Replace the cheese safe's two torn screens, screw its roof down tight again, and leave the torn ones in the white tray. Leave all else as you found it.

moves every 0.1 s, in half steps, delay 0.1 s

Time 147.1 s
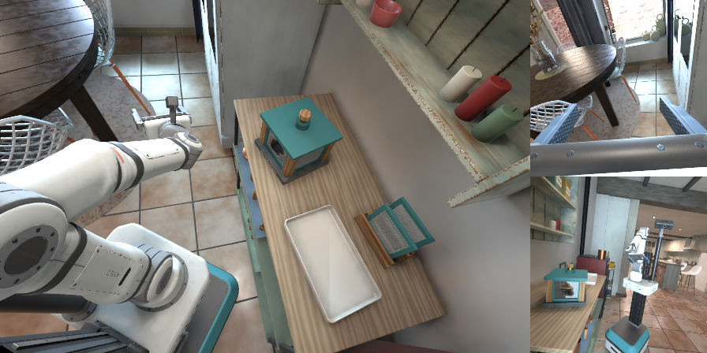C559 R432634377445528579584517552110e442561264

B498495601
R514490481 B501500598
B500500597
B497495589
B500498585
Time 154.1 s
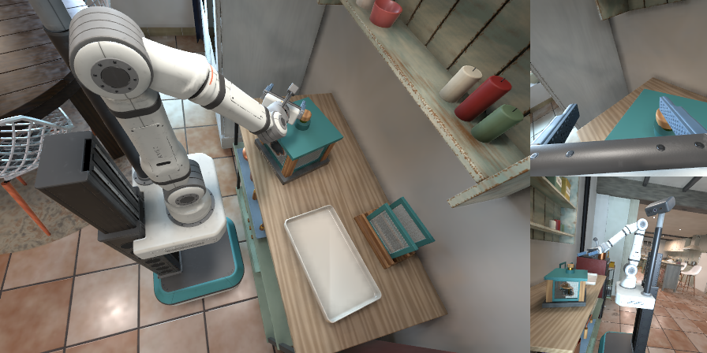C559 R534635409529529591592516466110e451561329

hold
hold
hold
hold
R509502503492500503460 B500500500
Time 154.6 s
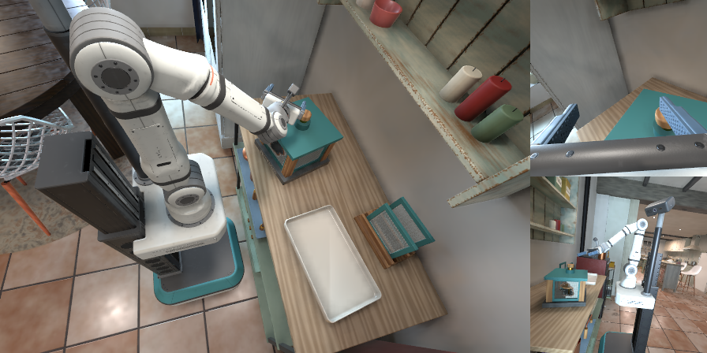C559 R535636409529529591592516465110e451561329

R518504505483500507460
R520508506476500511460
R518510505471500514461
R519508504468500514500
R521508503465502513500
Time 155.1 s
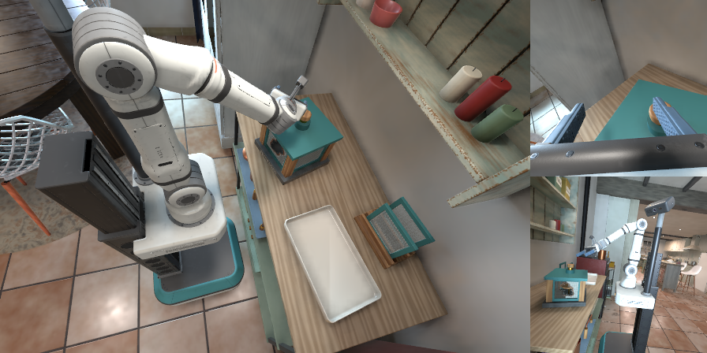C559 R539637410526545585591517463088e452560329

R521510503465502513500
R518508502468502514500
R520510501468502514500
R519510500465502513500
R519510500465502513500
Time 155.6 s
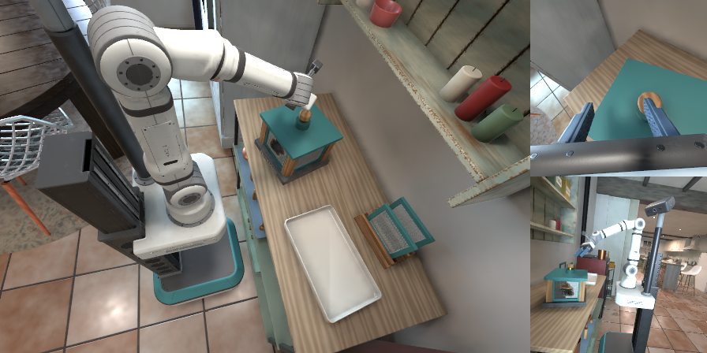C559 R544639411521571567588516456067e458560331

R519508500465502513500
R521508499465502513500
R521508499467502512500
R519508500467504512500
R518510498467504512500
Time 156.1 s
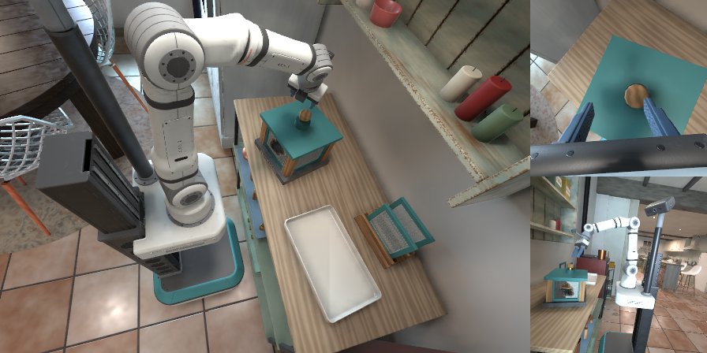C559 R550641411513590541586511450067e469561338

R518510498466502510500
R518510498466502510500
R516510499469502511500
R513512498472502511500
R511514498478502507500
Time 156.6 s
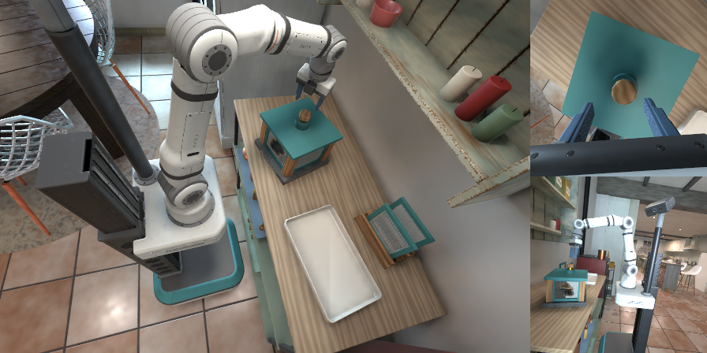C559 R554644410504599512584503445067e481564349

R506514498486502504500
R502508499492502503500
hold
hold
hold
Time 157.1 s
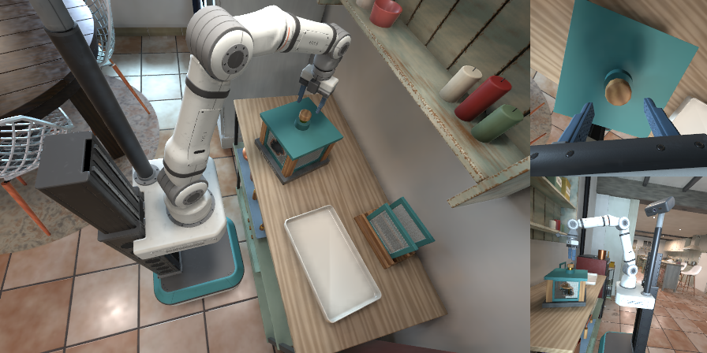C559 R556646410500600499583500444067e487567354

R497508499502490499500
R497516499502482499500
R500516500502478499500
R501514502500476500500
R501514502500474500500
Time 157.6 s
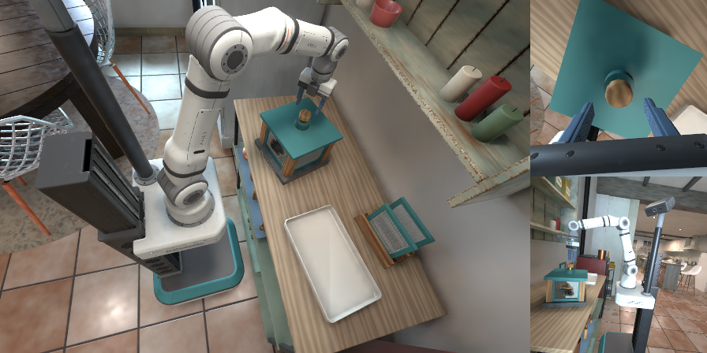C559 R556649410500600500588500453067e487567354

R502514503502474499500
R502516503502476499500
R501518502502480499500
R500528500500488500500
R500536500
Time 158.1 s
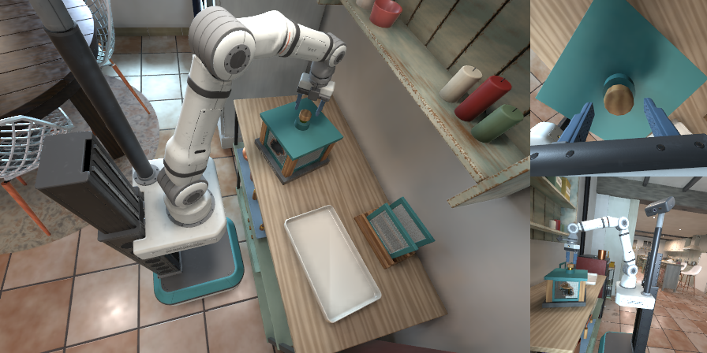C559 R557653411501600501596499474067e488567355

R500538500500498500500
R500534500
R499520498
R500506500
R500500500
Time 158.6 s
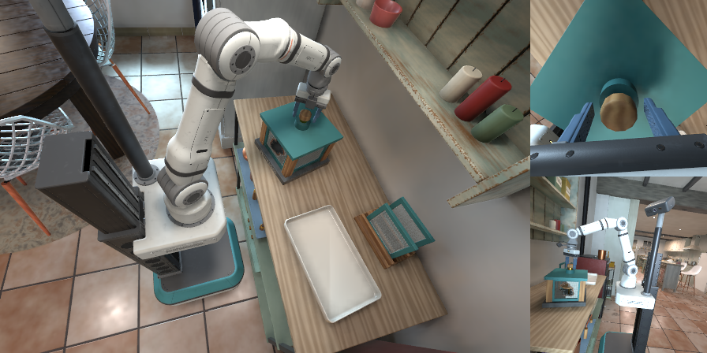C559 R557662411501600501597500476067e490568357

hold
R500500500500500500460
R500500500499502498460
R502500499499502498460
hold
R500500500500500500460
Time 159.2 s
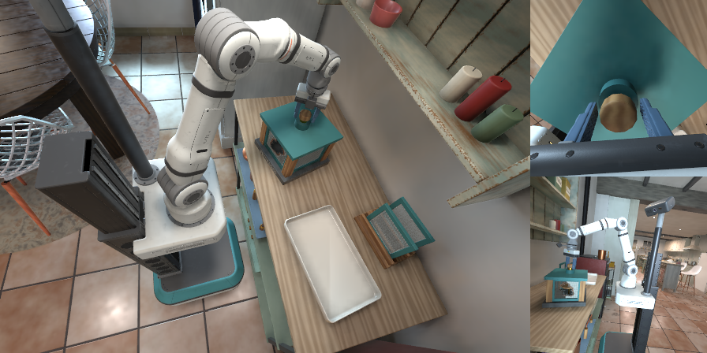C559 R557662411502600500597499475053e490568357

R500500500500500500460
R500500500500500500490
R500500500500500500490
R500500500500500500490
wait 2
R500504500500498500500
R500508500500494500500
R500510500500486500500
R500510500500478500500
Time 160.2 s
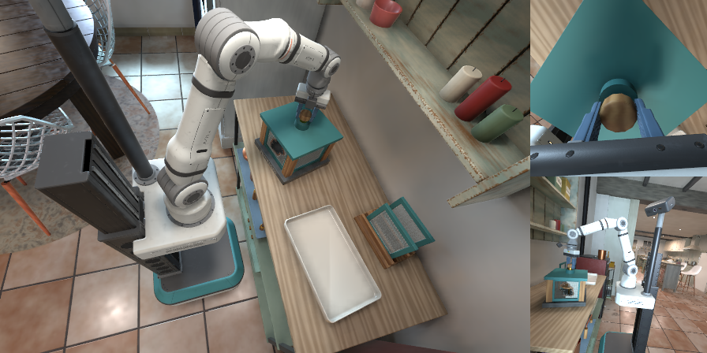C559 R557662411501600500597499477043e490568357

R500510500500474500500
R500510500500474500500
R500510500500482500500
hold
hold
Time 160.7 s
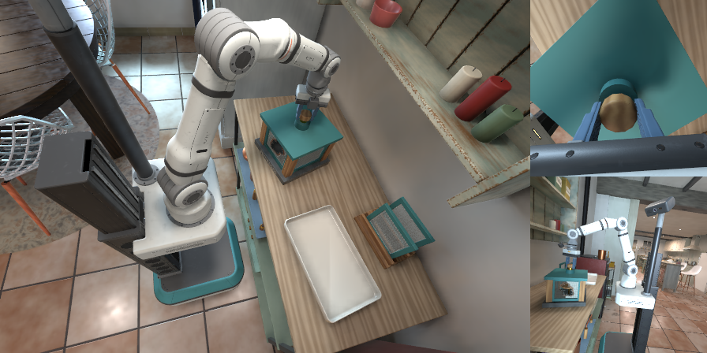C559 R557662411501600500600499497043e490568357

R500510500500470500500
R500510500500438500500
R500508500500416500500
R500506500500402500500
R500504500500396500500
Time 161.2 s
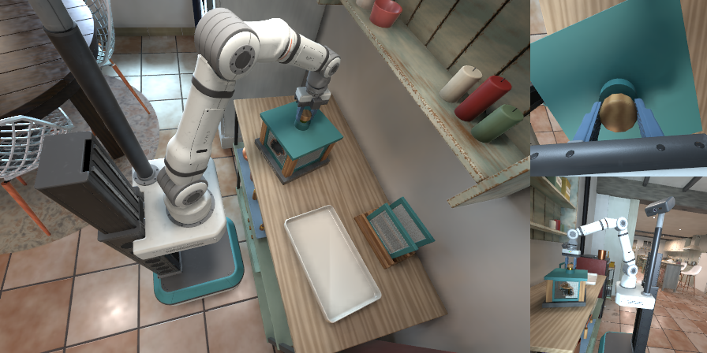C559 R557662411502600500594498534043e490568357

R500502500500394500500
R500502500500394500500
R500500500500394500500
R500500500498396501500
R500500500498396501500
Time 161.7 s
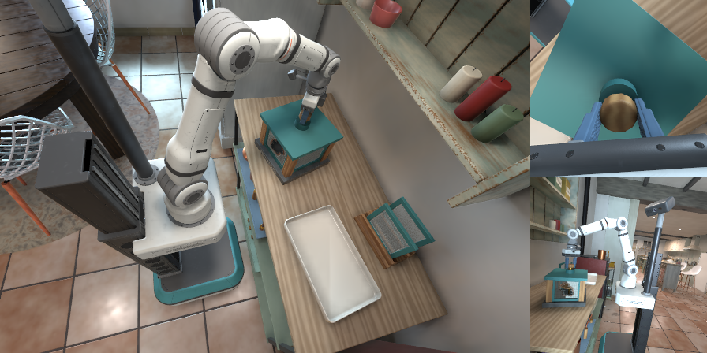C559 R557662411502600501526499597043e490568357

R500500500498396501500
R499500498498396501500
R499500498498396501500
R499500498498394501500
R499500498498396501500
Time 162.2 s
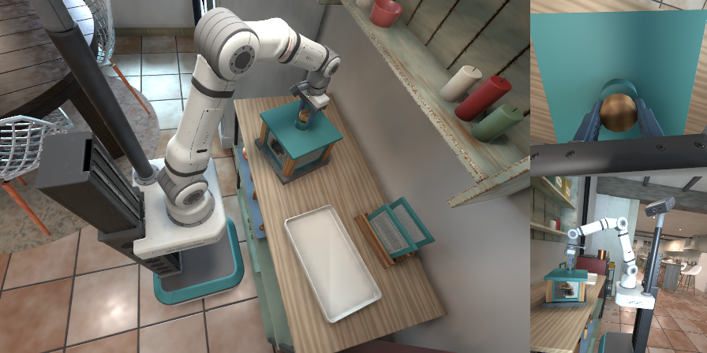C559 R557662411502600501435500576043e490568356

R499500498498396501500
R501500497498396501500
R501500497498396501500
R501500497498396501500
R501500497498396501500
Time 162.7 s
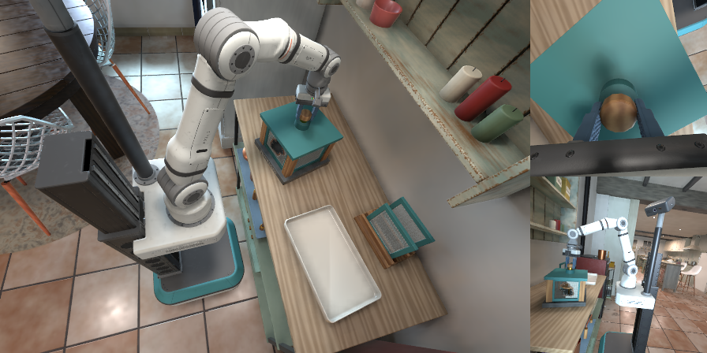C559 R557662411501600501400502491043e490568356

R501500497498396501500
R502500499497396499500
R502500499499396498500
R502500499500394500500
R502500499500394500500
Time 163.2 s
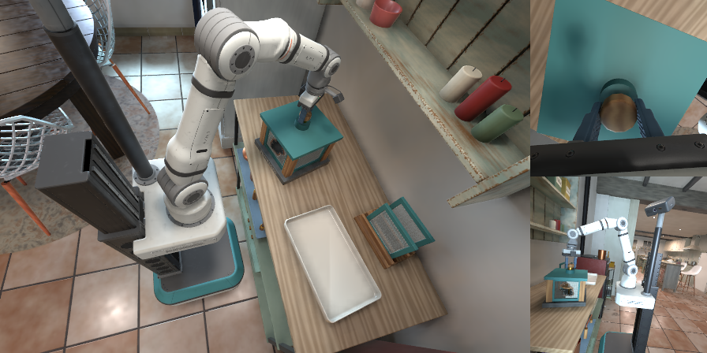C559 R557662411501600501451501413043e490568357

R502500499500398500500
R502500499500410500500
R502500499500426500500
R502500499500456500500
R502500499500484500500
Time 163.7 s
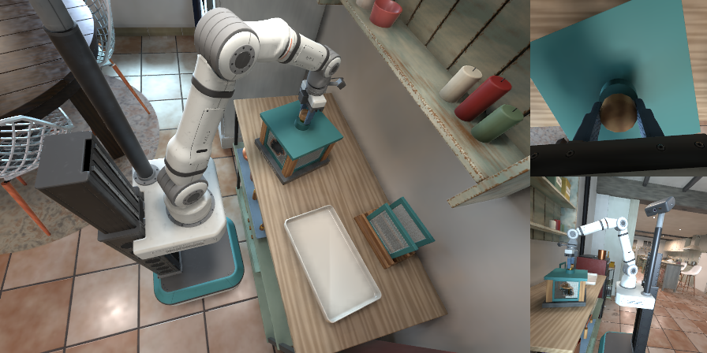C559 R557662411501600501534500406043e490568357

hold
hold
R502500499500500500510
hold
hold
hold
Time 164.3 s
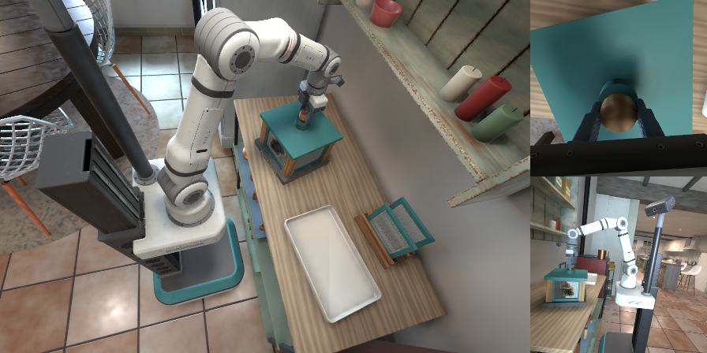C559 R557662411501600501541500409049e490568357

R498500501499518498500
R498500501499548498500
R500498500500576500500
R500498500500594500500
R500500500500604500500
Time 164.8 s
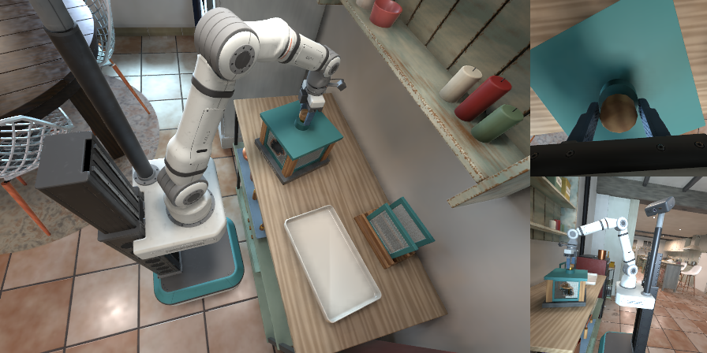C559 R557662411502600500511500401053e490568357

R500500500500608500500
R500500500500608500500
R500500500500608500500
R500500500500608500500
R500500500499608498500
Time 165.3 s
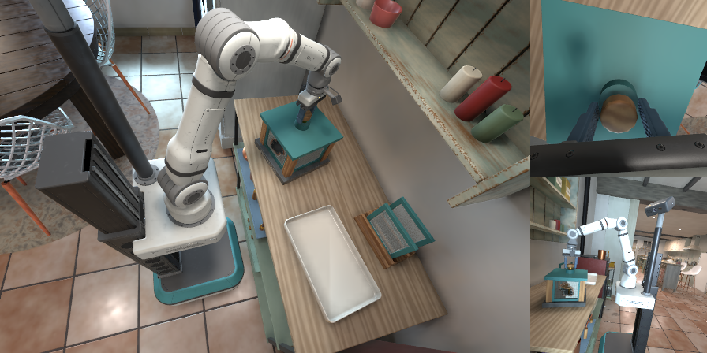C559 R557662411501600500423501436053e490568357

R500500500499608498500
R500498500500608500500
R500498500500608500500
R500500500500608500500
R500500500500608500500
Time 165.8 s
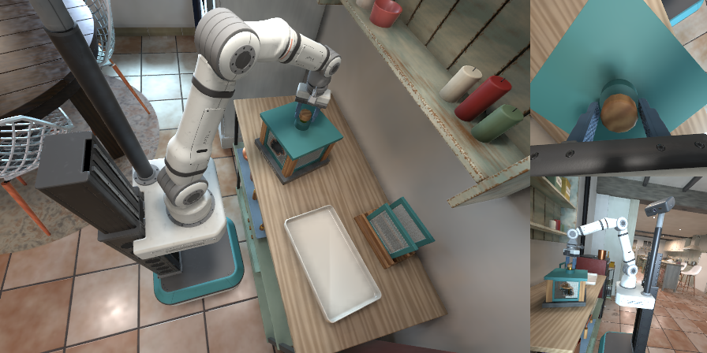C559 R557662411501600500405501530053e490568357

R500500500500608500500
R500500500500608500500
R500500500499608498500
R500500500499608498500
R499498498502608499500
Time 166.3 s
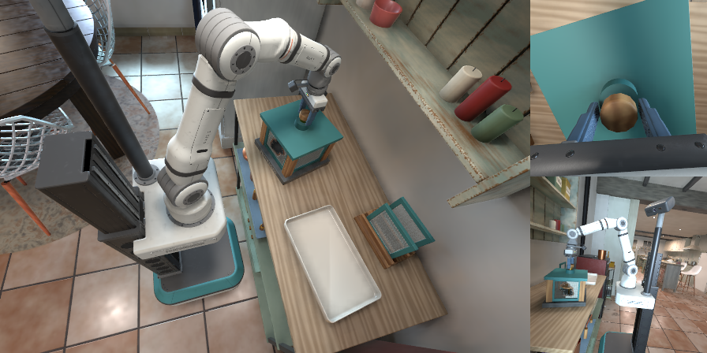C559 R557662411501600500474500596053e490568357

R499498498502608499500
R500500500500608500500
R498500501500608500500
R500500500500608500500
R500498500500608500500
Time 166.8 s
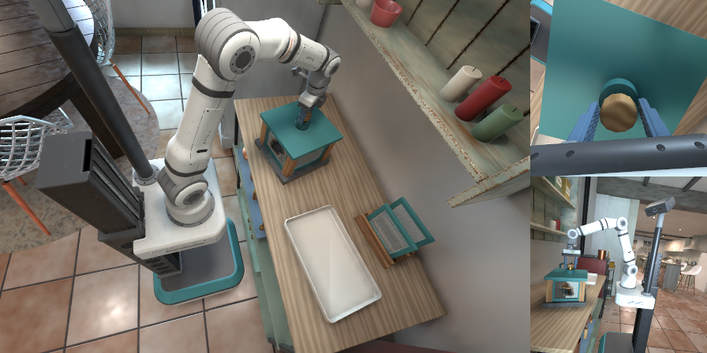C559 R557662411501600500567499574053e490568357

R500500500500608500500
R500500500500608500500
R500500500499608498500
R500500500499602498500
R500500500500588500500
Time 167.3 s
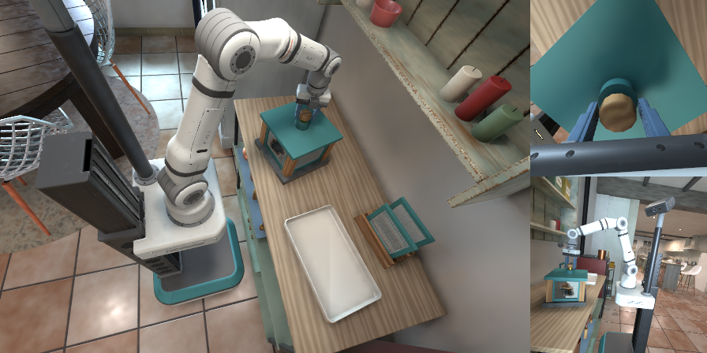C559 R557662411501600500599499484053e490568357

R500500500502562499500
R500498500502530499500
R498498501500508500500
hold
hold
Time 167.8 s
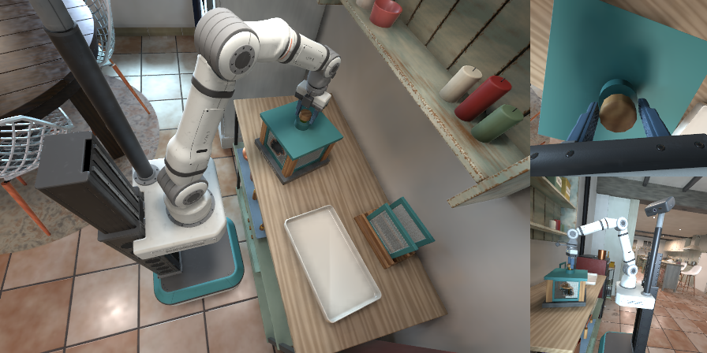C559 R557661411501600501581499441053e490568357

R499500498500498500460
R499500498500500500460
R500500500500500500460
R500500500500500500460
R502500499500500500490
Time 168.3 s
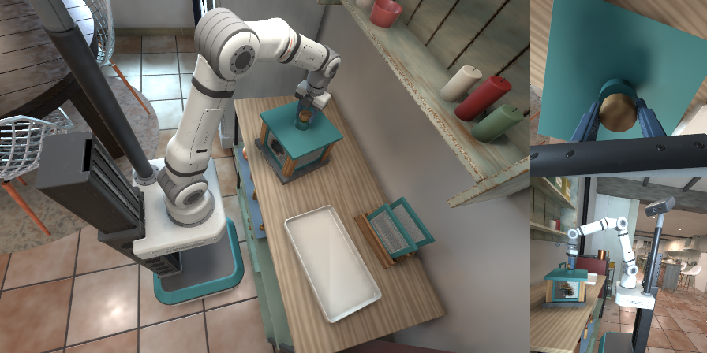C559 R557662411501600500581499441045e490568357

R502500499500500500490
R500500500500484500490
R500500500500454500490
R500500500500424500500
R500500500500404500500
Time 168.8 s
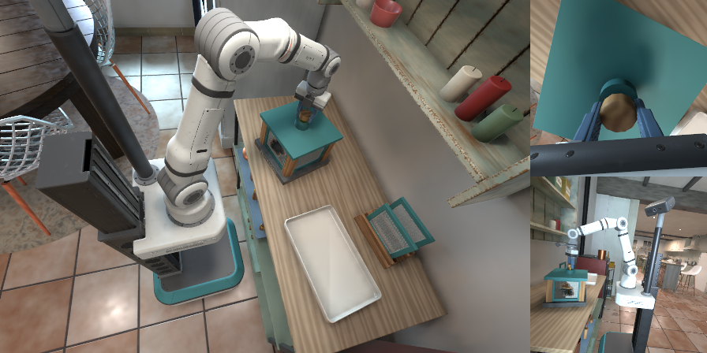C559 R557662411501600500589499454043e490568357

R500500500500396500500
R500500500500392500500
R500500500500392500500
R500500500500392500500
R500500500500392500500
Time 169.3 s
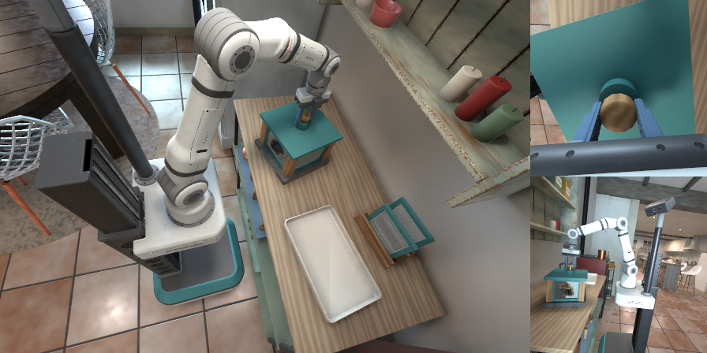C559 R557662411502600500589498545042e490568357

R500500500500392500500
R500500500500392500500
R500500500498392501500
R500500500498392501500
R500500500498392501500
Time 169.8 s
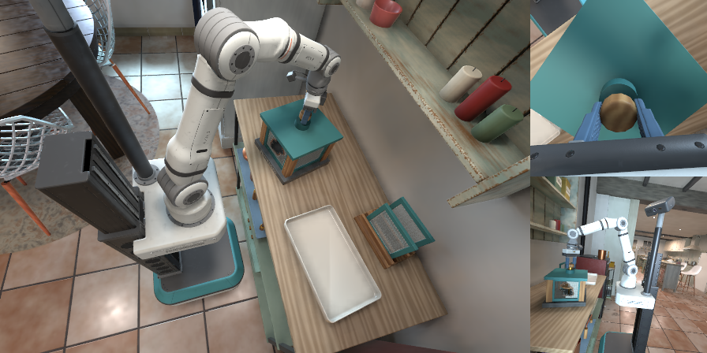C559 R557661411502600501511499599042e490568357

R499500498498392501500
R499500498498392501500
R499500498498392501500
R499500498498392501500
R499500498498390501500
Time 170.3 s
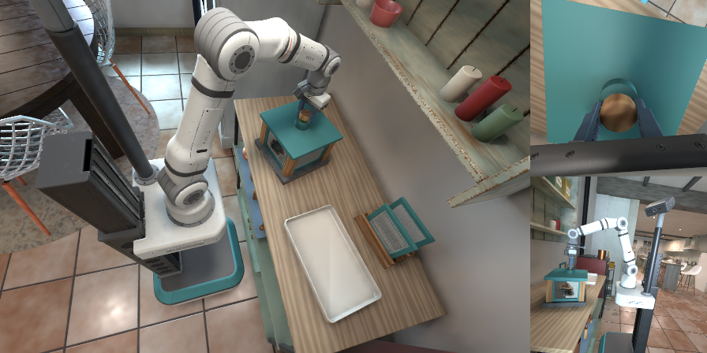C559 R557661411502600501422501563042e490568356

R501500497498390501500
R501500497500392500500
R501500497500392500500
R501500497498392501500
R501500497500392500500
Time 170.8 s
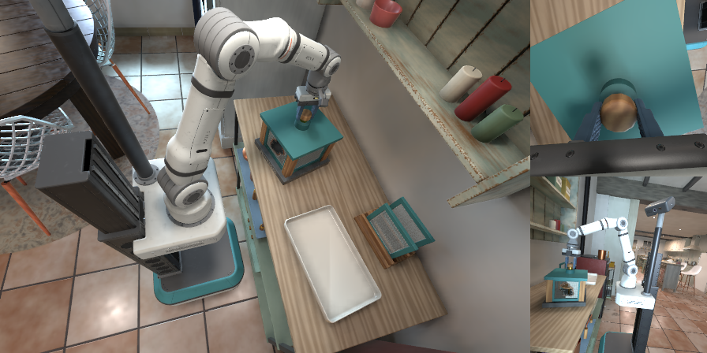C559 R557661411501600501405502468042e490568356

R502500499500392500500
R502498499498392501500
R502496499500392500500
R502496499500392500500
R502494499500398500500
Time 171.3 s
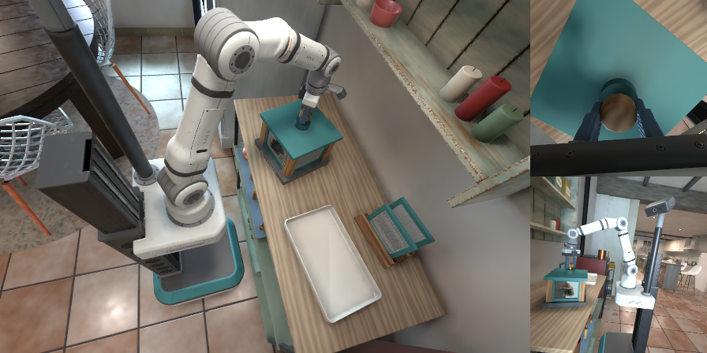C559 R557661411501600501476501403042e490568356

R502494499500412500500
R502492499500438500500
R502492499500470500500
hold
hold
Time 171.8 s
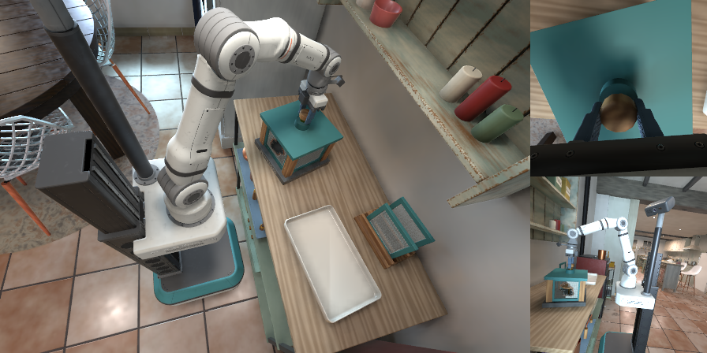C559 R557661411501600501541500409042e490568356

R502496499499502498511
R502500499499506498500
R502500499500532500500
R500500500500562500500
R500500500499586498500
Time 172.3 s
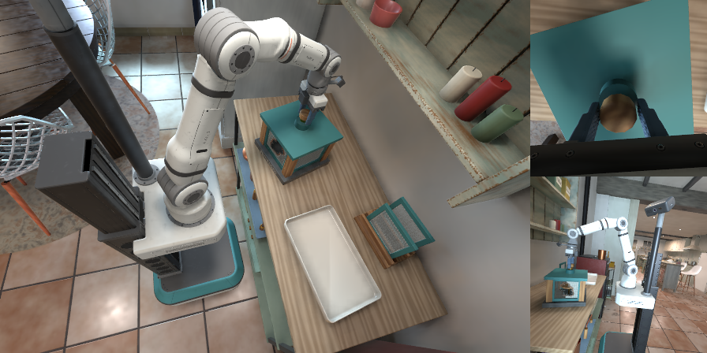C559 R557661411501600501532500405053e490568356

R500500500499600498500
R500500500500608500500
R500500500500608500500
R500500500500608500500
R498500501500608500500
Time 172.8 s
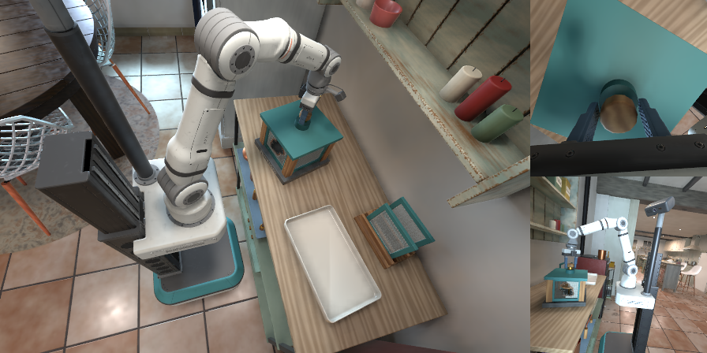C559 R557661411502600500446501416053e490568356

R500500500500608500500
R500498500500608500500
R500498500500608500500
R500500500500608500500
R500500500500608500500
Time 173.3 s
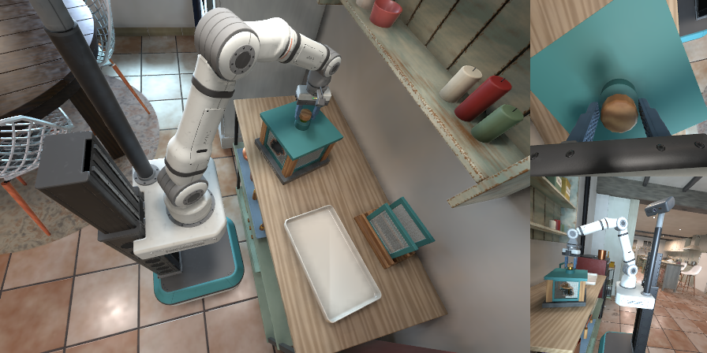C559 R557661411501600500400501500053e490568357

R500500500500608500500
R499498498500608500500
R499498498500608500500
R500500500500608500500
R500500500500608500500
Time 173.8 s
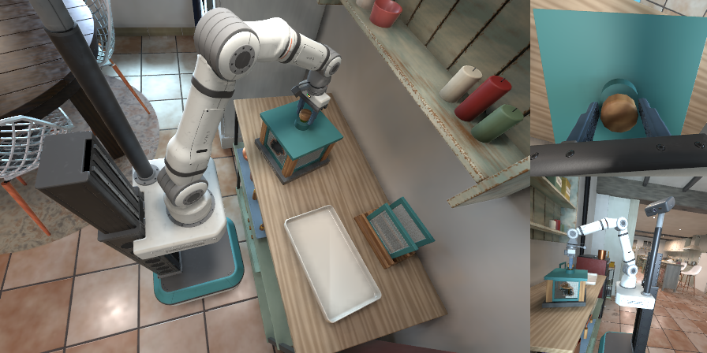C559 R557661411501600500446500584053e490568356

R500500500500608500500
R500500500500608500500
R500500500500608500500
R500500500499610498500
R500498500499610498500
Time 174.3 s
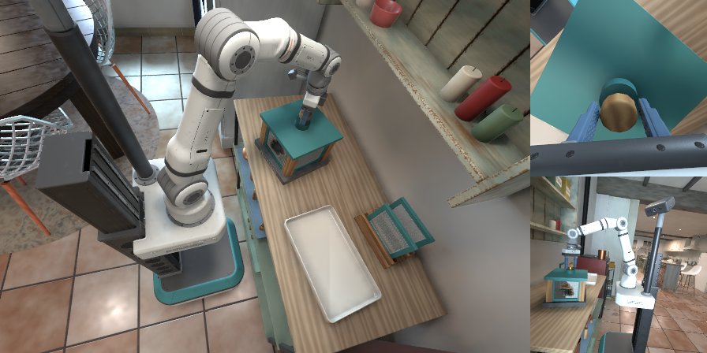C559 R557661411501600500542499591053e490568357

R498498501500608500500
R500500500500608500500
R500500500500608500500
R500500500502608499500
R500500500501606497500
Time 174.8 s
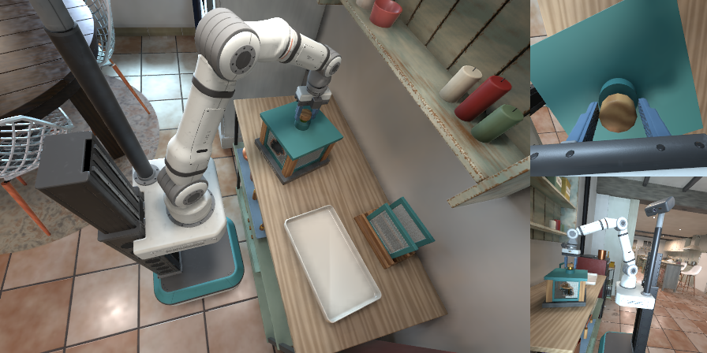C559 R557661411501600500599499513053e490568357

R499500498500594500500
R498500501500576500500
R500500500500546500500
hold
hold
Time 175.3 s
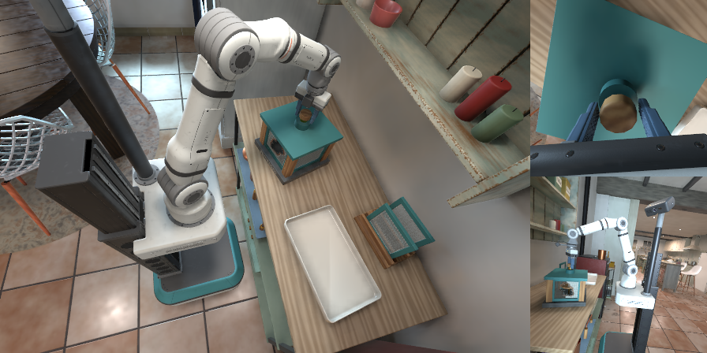C559 R557661411501600500582499442053e490568357

hold
R500498500500500500460
R500498500500500500460
R500500500500500500460
R500500500500500500460
R500500500500500500490
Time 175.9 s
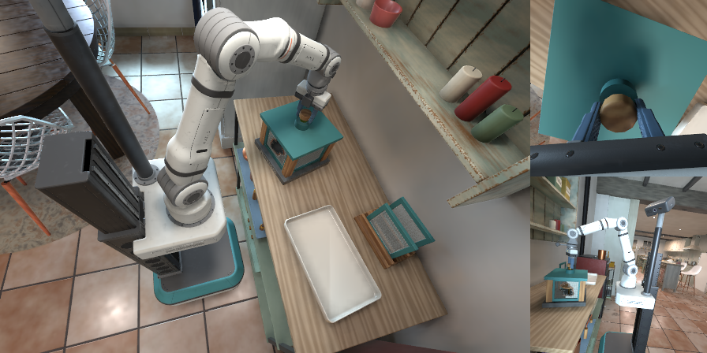C559 R557661411501600500581499441043e490568357

R500500500500500500490
R500500500500482500490
R500500500500452500500
R500500500500424500500
R500500500500404500500
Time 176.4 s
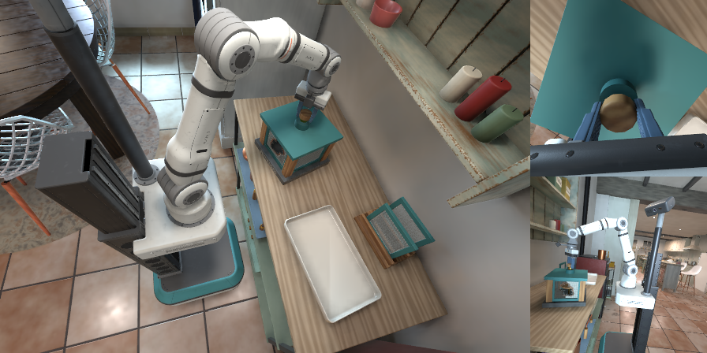C559 R557661411501600500592499462042e490568357

R500500500500394500500
R500500500500390500500
R500500500500390500500
R500500500500390500500
R500500500500390500500
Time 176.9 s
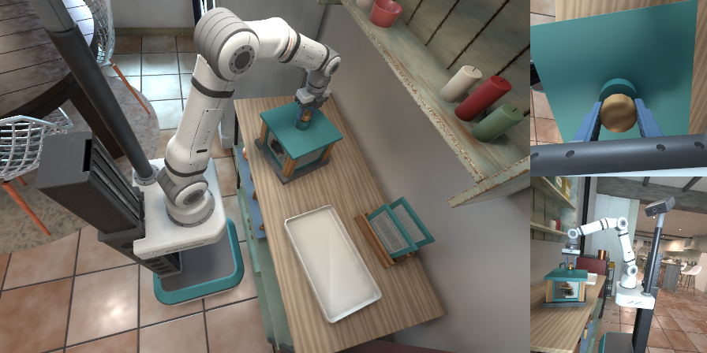C559 R557661411502600500583498555042e490568356

R500500500500390500500
R500500500500390500500
R500500500498390501500
R500500500498390501500
R500500500498390501500
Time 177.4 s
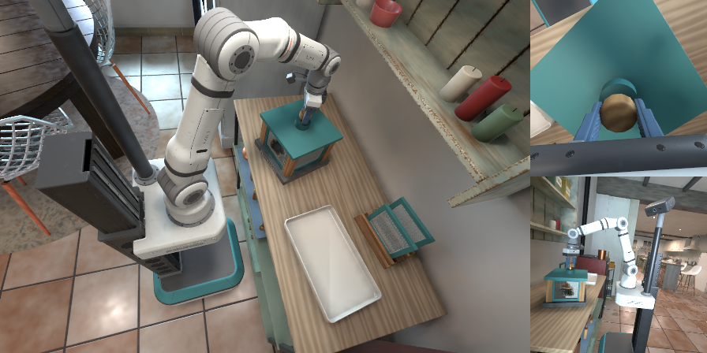C559 R557661411502600501497499600042e490568356

R500500500498390501500
R500500500498390501500
R500500500500390500500
R500498500500390500500
R500496500498390501500
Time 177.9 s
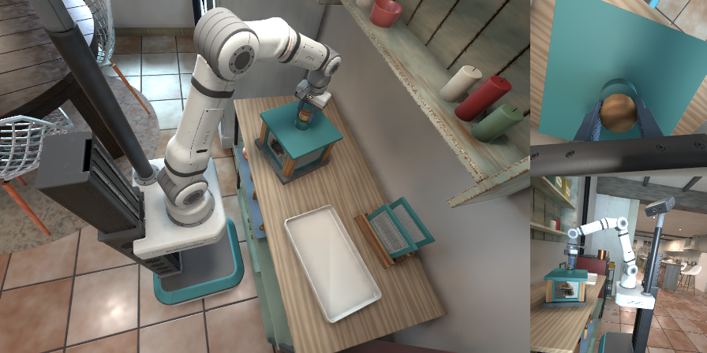C559 R557661411502600501413501550042e490568356

R500496500500390500500
R500494500500396500500
R500494500500410500500
R500492500500436500500
R500492500500470500500
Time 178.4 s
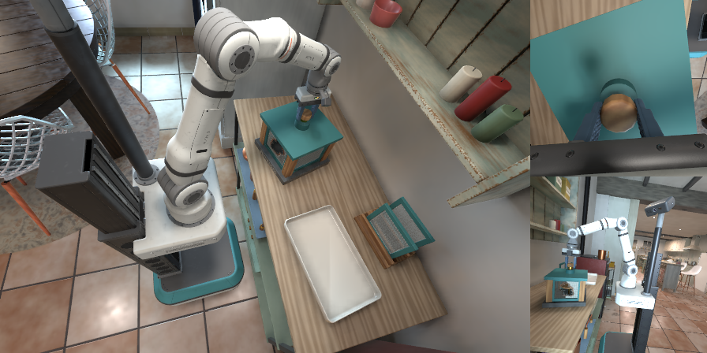C559 R557661411501600500408502462042e490568356

hold
hold
R500492500500472500500
R500492500500442500500
R500492500500420500500
